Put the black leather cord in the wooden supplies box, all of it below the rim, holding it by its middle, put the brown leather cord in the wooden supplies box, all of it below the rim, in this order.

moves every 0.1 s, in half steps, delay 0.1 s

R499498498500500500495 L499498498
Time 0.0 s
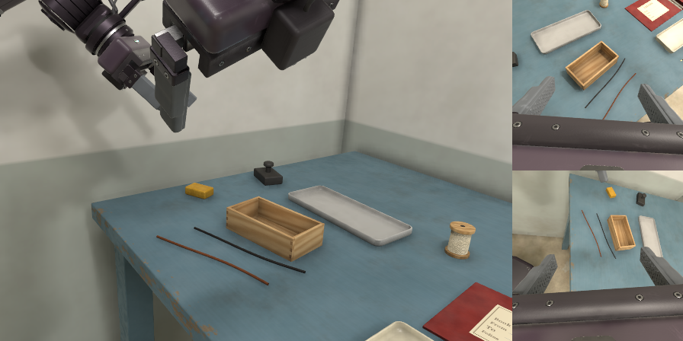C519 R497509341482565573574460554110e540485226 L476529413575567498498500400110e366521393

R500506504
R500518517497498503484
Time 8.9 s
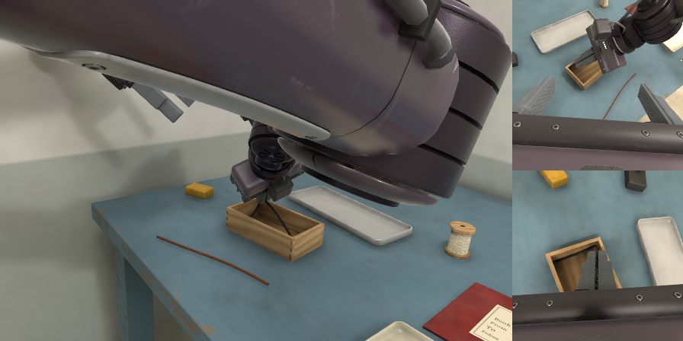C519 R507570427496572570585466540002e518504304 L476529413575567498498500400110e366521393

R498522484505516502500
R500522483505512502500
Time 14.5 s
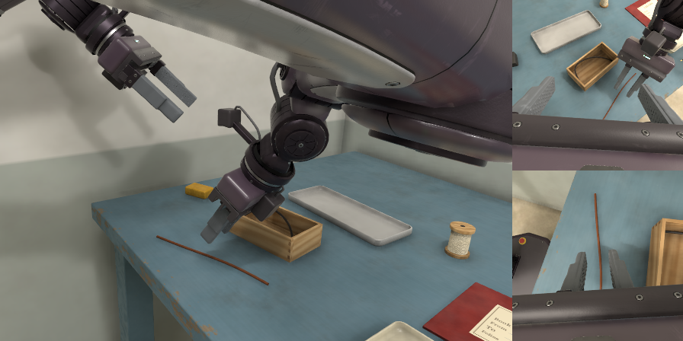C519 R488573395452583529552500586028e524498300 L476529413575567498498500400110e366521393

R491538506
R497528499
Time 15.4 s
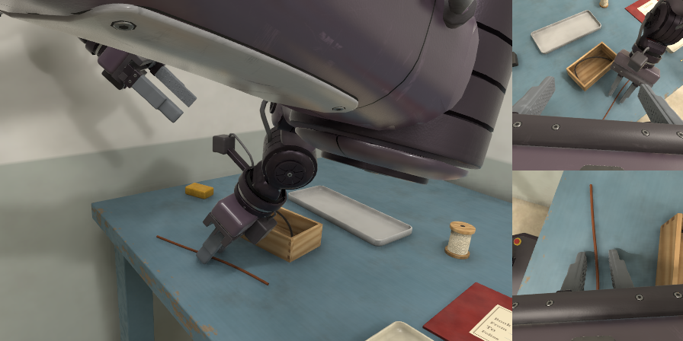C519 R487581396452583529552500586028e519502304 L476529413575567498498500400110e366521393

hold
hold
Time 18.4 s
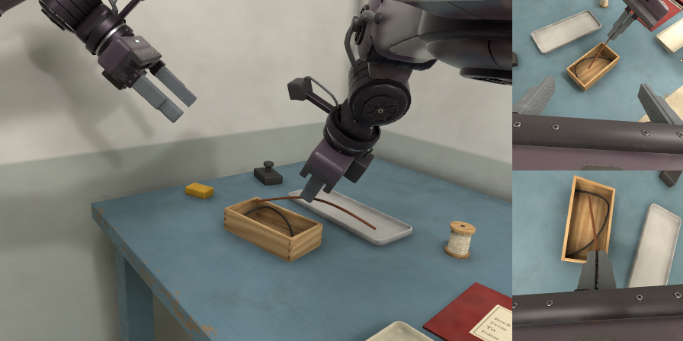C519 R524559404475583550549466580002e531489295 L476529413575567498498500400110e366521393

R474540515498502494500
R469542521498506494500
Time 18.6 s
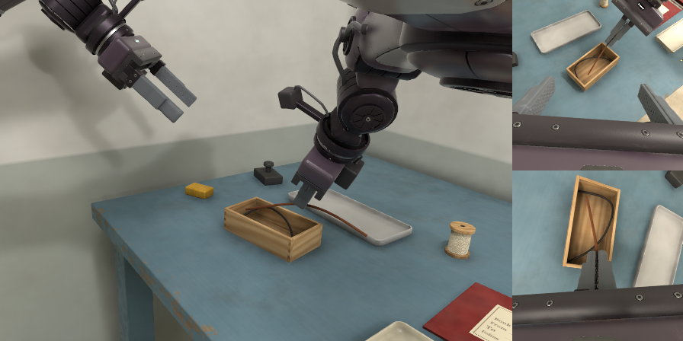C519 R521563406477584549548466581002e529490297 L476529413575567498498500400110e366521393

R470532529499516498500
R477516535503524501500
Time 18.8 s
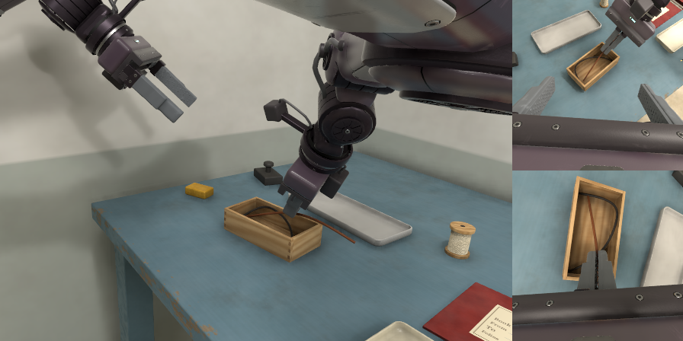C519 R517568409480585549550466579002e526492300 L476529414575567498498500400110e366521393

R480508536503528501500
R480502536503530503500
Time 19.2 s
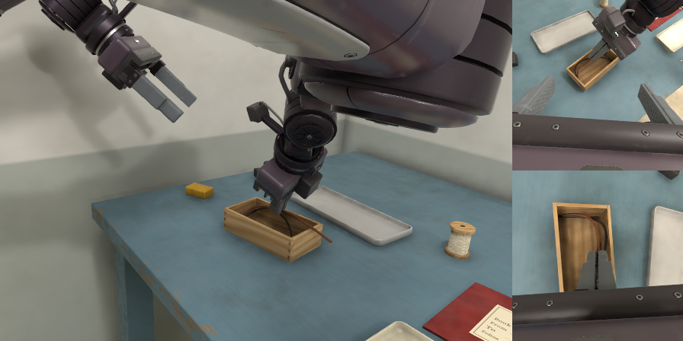C519 R513570418489583554567466566002e520496306 L476529413575567498498500400110e366521393

R478498526505532502500
R477496524506530504500
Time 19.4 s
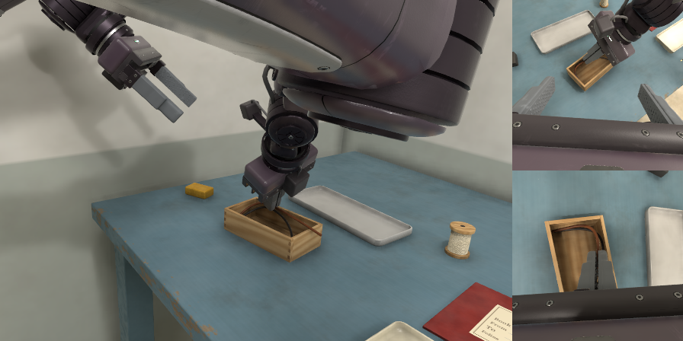C519 R510570421495582557575466556002e517497307 L476529413575567498498500400110e366521393

R480496521505524502500
R484498515503518501500
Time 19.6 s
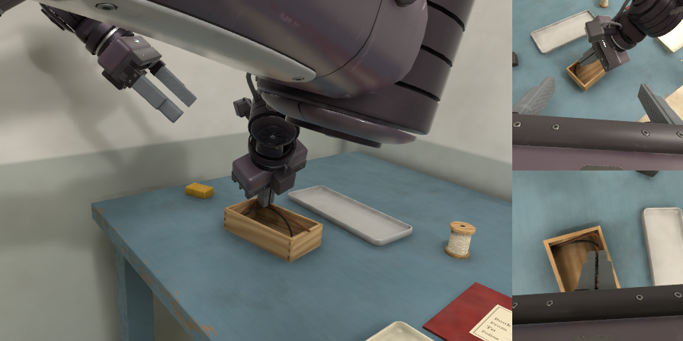C519 R508570424500581559581466547002e515499309 L476529413575567498498500400110e366521393

R490498506503510501500
hold
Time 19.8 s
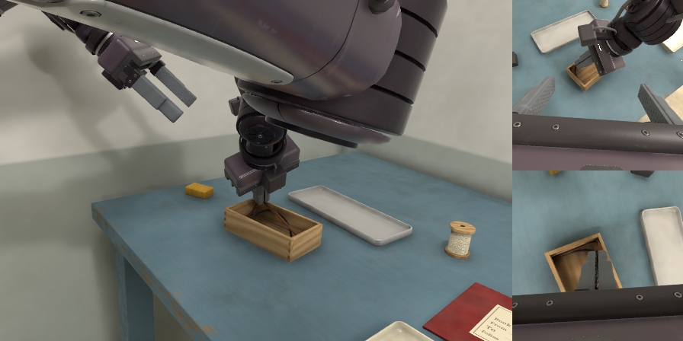C519 R506570426503581559584466542002e512499311 L476529413575567498498500400110e366521393

hold
hold
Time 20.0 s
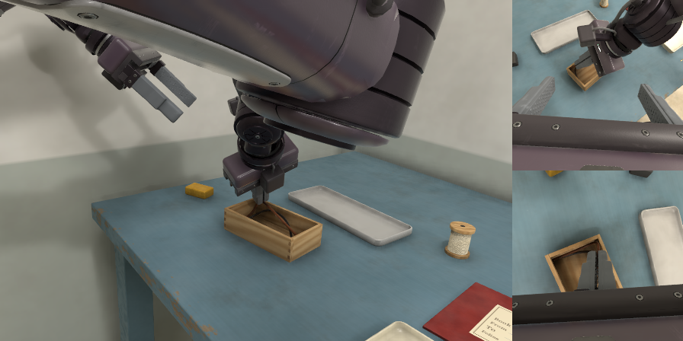C519 R506570426504580559584466541002e512499311 L476529413575567498498500400110e366521393

hold
hold
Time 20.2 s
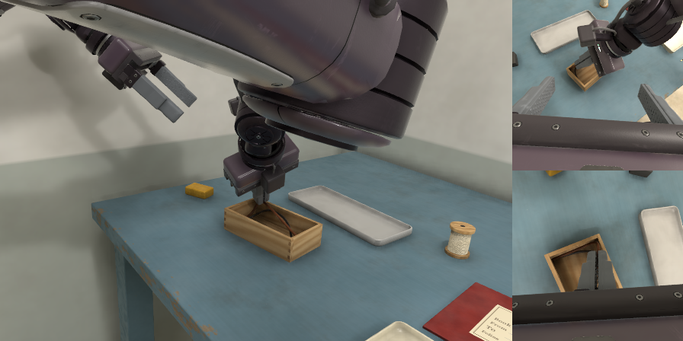C519 R507570426504580559584466541002e512499310 L476529413575567498498500400110e366521393

hold
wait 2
R500506494503508501500
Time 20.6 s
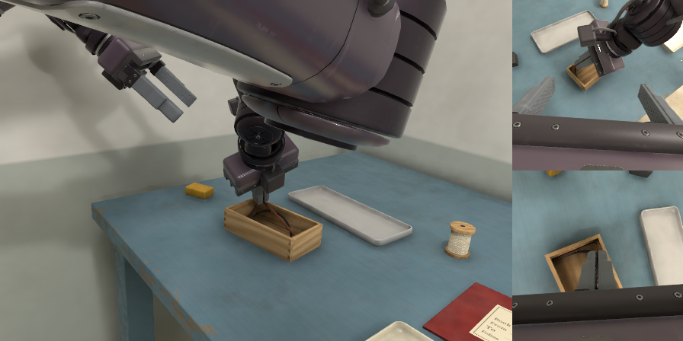C519 R506570426504580559584466541002e512499311 L476529413575567498498500400110e366521393

R501516491505514502500
R502524489505516502500
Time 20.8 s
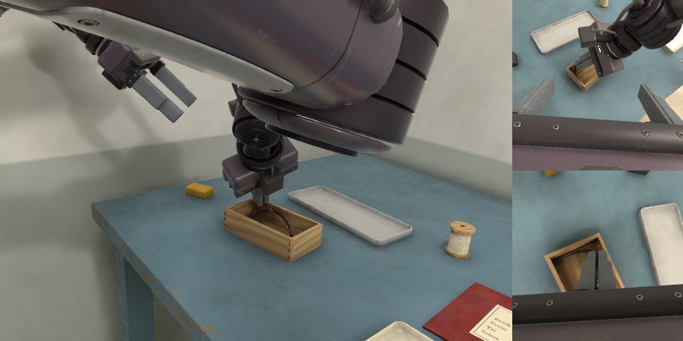C519 R507571426506580560586466537002e513500310 L476529413575567498498500400110e366521393

R508524486505512502500
R511520483504498500500
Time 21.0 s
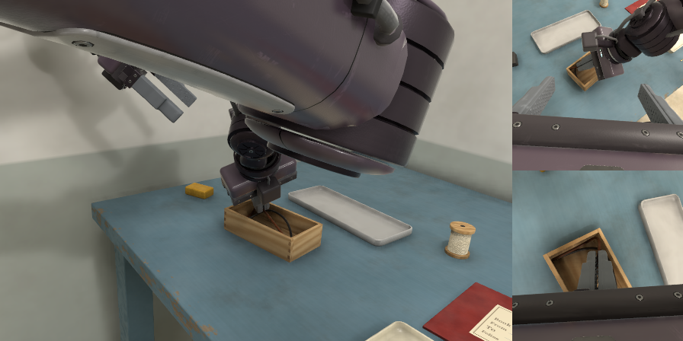C519 R507574425508579561588466532002e513503309 L476529413575567498498500400110e366521393

R514516480503486501500
R514512480501484502500
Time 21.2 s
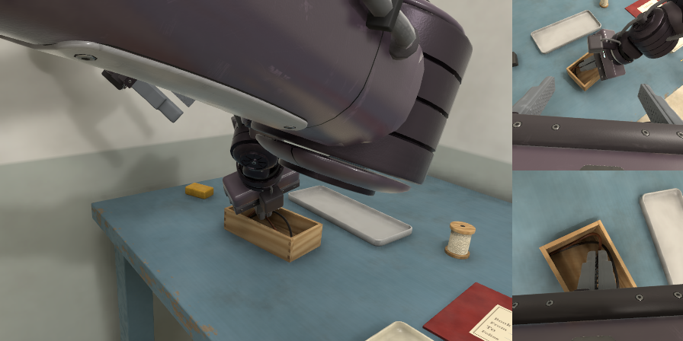C519 R508576423507578563588465534002e515504307 L476529413575567498498500400110e366521393

R514510482500486500500
R506504489500490500500
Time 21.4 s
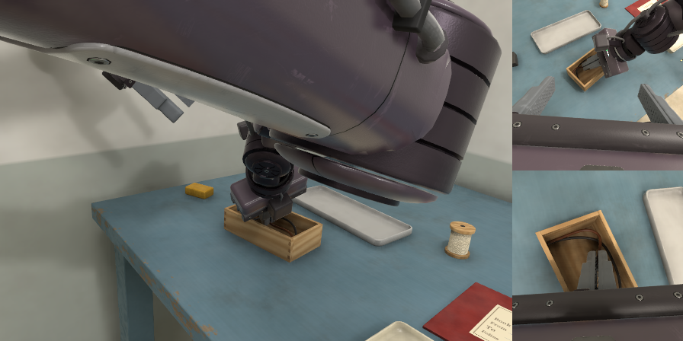C519 R510578421502578563586466539002e517505304 L476529413575567498498500400110e366521393

hold
R499498496
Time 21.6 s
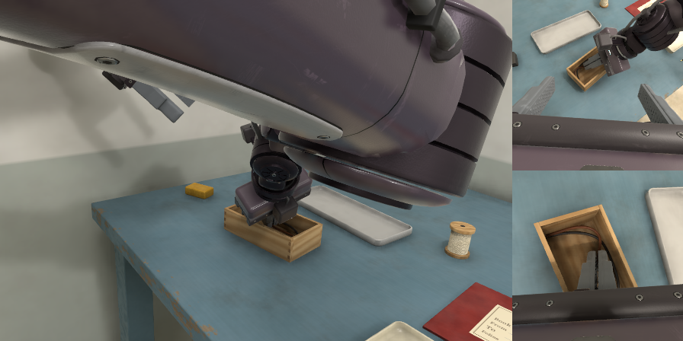C519 R511578420501578563585466541002e518505304 L476529413575567498498500400110e366521393

hold
R499498496500500500512
R495498493
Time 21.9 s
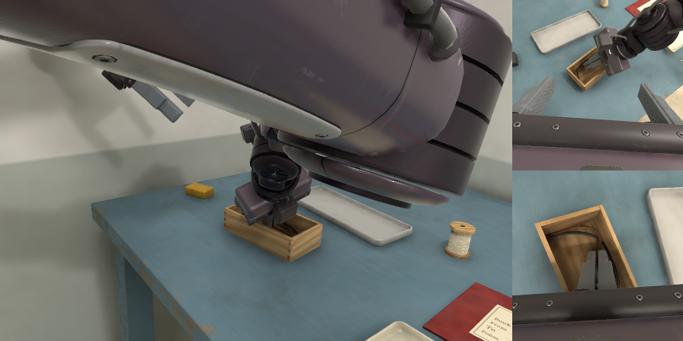C519 R511578421501578563584466541002e518505304 L476529413575567498498500400110e366521393

R492498490
R494498490
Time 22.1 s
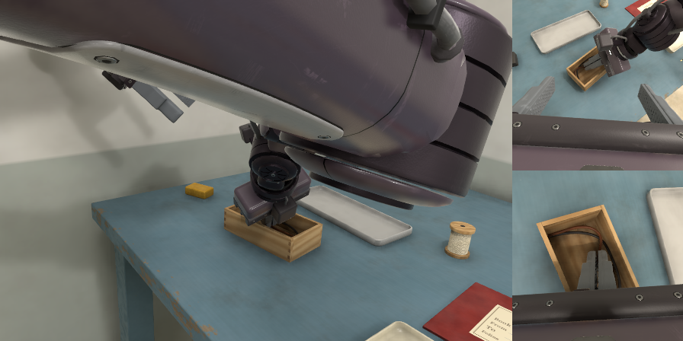C519 R510578420500578563584466541002e518505303 L476529413575567498498500400110e366521393

R500496494
R501484497
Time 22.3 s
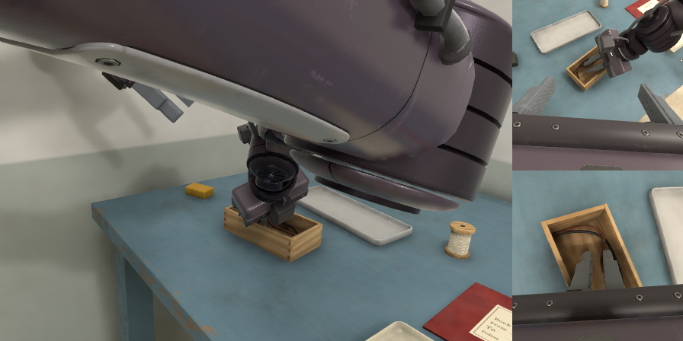C519 R510578419500578563584466541014e519505303 L476529413575567498498500400110e366521393

R499470498
R501460497e504490500
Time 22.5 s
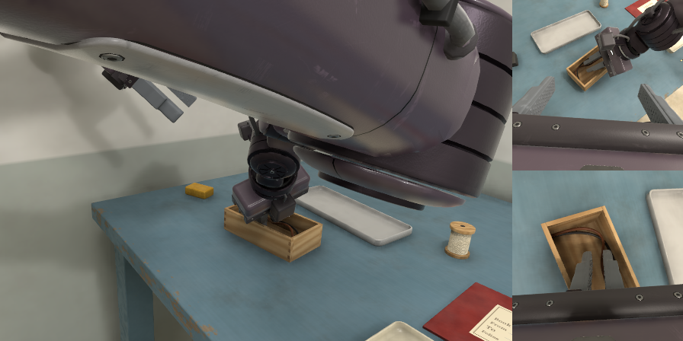C519 R510576420500578563584466541014e519504303 L476529413575567498498500400110e366521393

R503454497
R511456500501502502500
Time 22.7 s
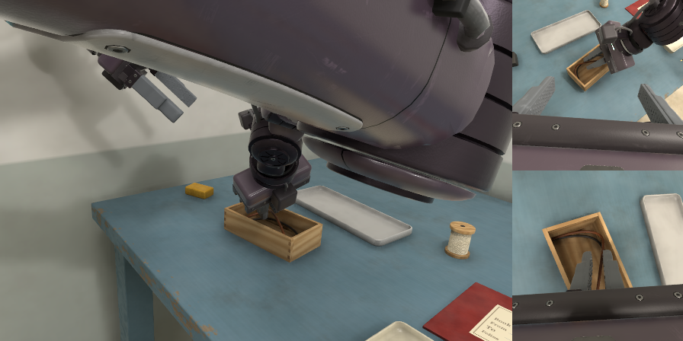C519 R510572419501578563584466541014e520503302 L476529413575567498498500400110e366521393

R520460501500504506500
R520464490500506517500
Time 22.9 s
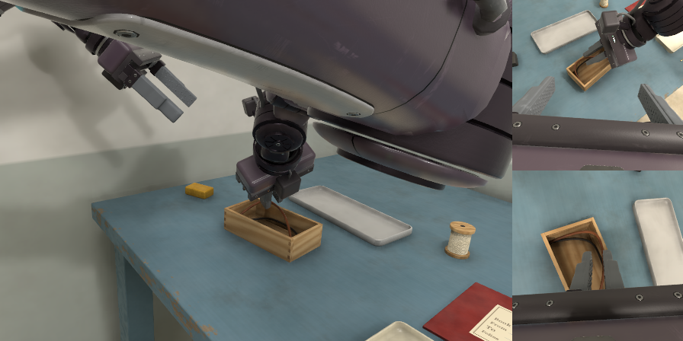C519 R512567420500578563585467540014e521501302 L476529413575567498498500400110e366521393

R513466478501508523500
R508472477502508521500
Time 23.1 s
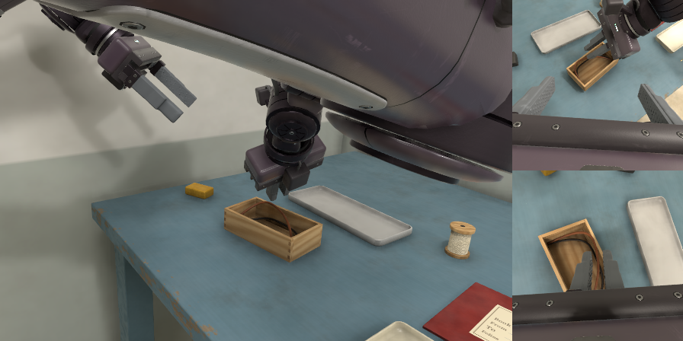C519 R514563419496578563589474538014e523500301 L476529414575567498498499400110e366521393

R504480483502506516500
hold
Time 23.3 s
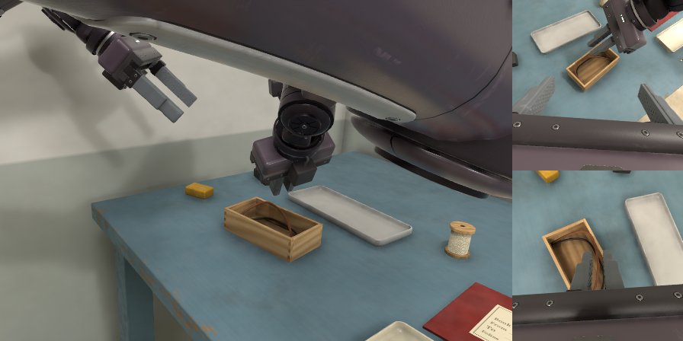C519 R515561417492577564591480535014e525500298 L476529413575567498498500400110e366521393

hold
hold
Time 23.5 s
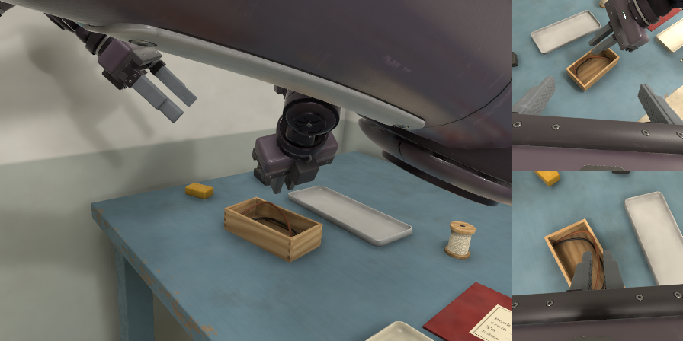C519 R515560416491576564592482535014e526501297 L476529413575567498498500400110e366521393

R499498496
R499500496499500503496
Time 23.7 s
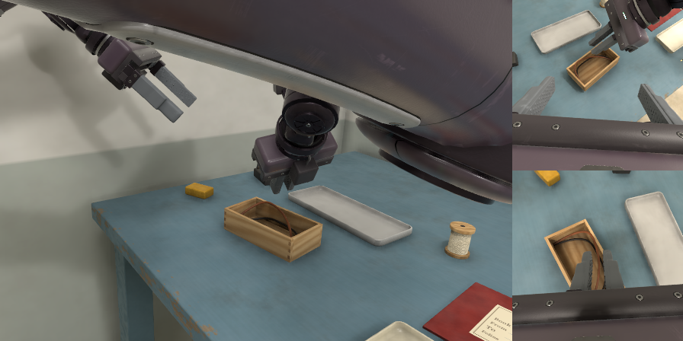C519 R514560416491576564592482535014e526501297 L476529414575567498498499400110e366521393

R495508504497500508500
R488520513495500510486
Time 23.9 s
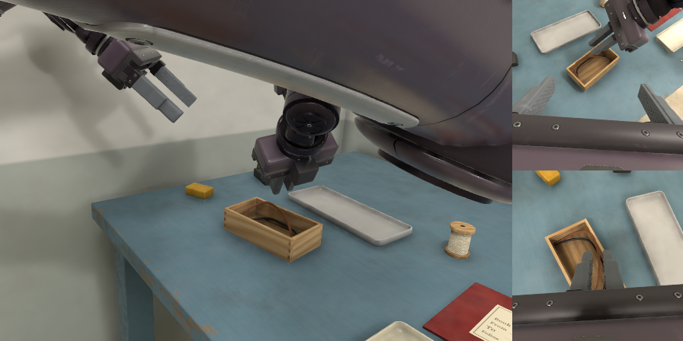C519 R514561416490577563592484535014e526501297 L476529413575567498498500400110e366521393

R483534524491502516500
R480542527491502521500
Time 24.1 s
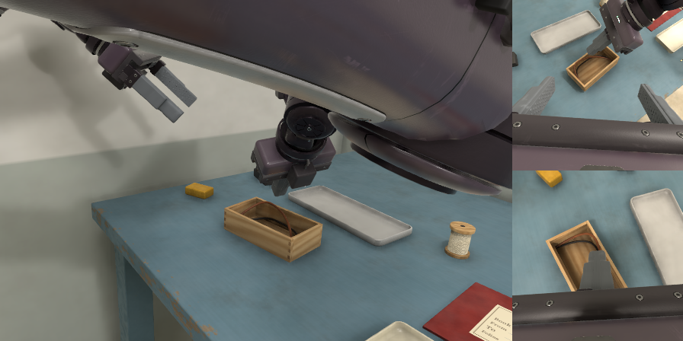C519 R513564419486578561593489535000e523501300 L476529413575567498498500400110e366521393

R486542518493502516500
R493540505
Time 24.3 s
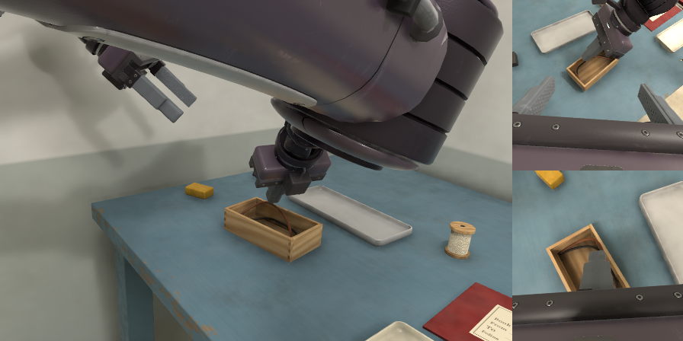C519 R511569422480579559594498534000e517500307 L476529414575567498498500400110e366521393

R499534498
R500530496500500500500
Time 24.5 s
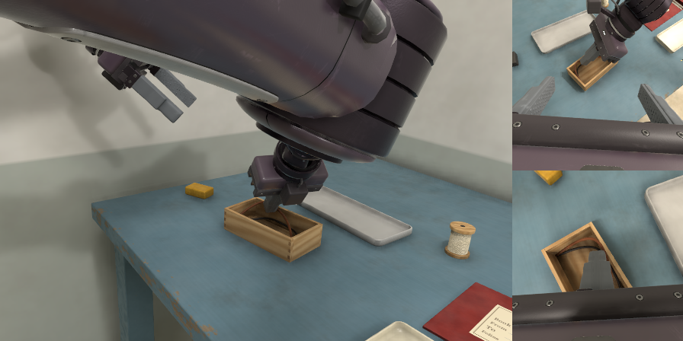C519 R510574423479579558594500534000e512501310 L476529414575567498498499400110e366521393

R499526496
R499522496
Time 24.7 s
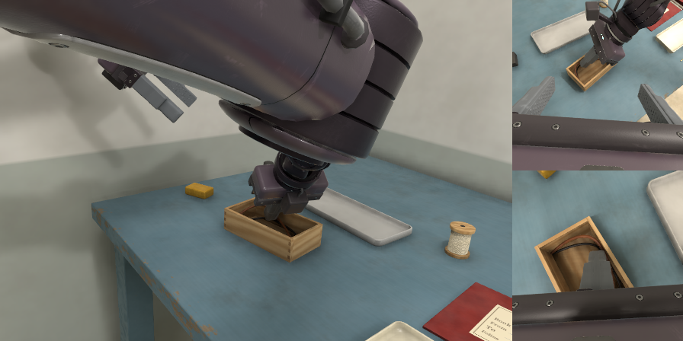C519 R511577423479579558594500534000e510502312 L476529413575567498498500400110e366521393

hold
hold
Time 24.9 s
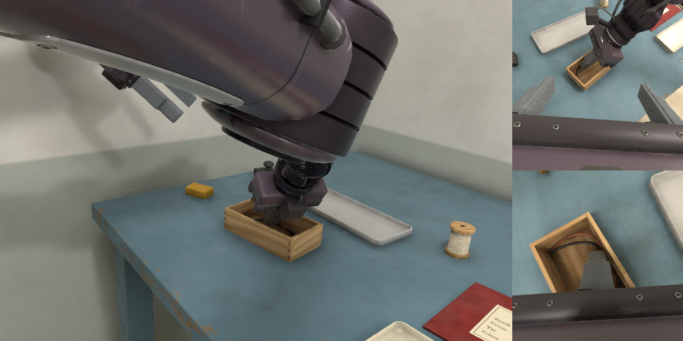C519 R511580423479579558594500534000e507502313 L476529413575567498498500400110e366521393

hold
R500498494
